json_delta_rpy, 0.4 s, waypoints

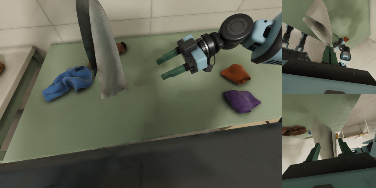R 456 -122 994, -2 86 -51, -100 -2 0, 60. L 468 56 1223, -1 -50 -86, 51 -75 43, 2. Base. Head -8 58. Camera 187 -9 1282, 52 -7 -85, -14 -99 0

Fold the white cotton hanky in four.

{"right": {"position": {"x": 0.0, "y": -0.1, "z": 0.0}}, "left": {"position": {"x": 0.1, "y": 0.1, "z": -0.1}, "grip": 0.00}, "base": {"forward": 0.0, "left": -0.2, "turn_left": 0.0}, "head": {"pan": 0.1, "tilt": -0.1}}
